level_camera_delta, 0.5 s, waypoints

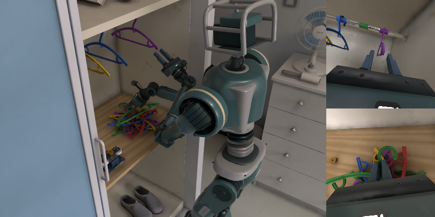R -212 991 1509, -71 67 21, 30 2 95, 9. L -26 644 1458, -68 -55 49, 59 -1 80, 36. Base. Camera 1084, -1 55 83, 100 1 0

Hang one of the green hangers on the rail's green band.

R445457399497465522492 L441557424508513443500 B500500500
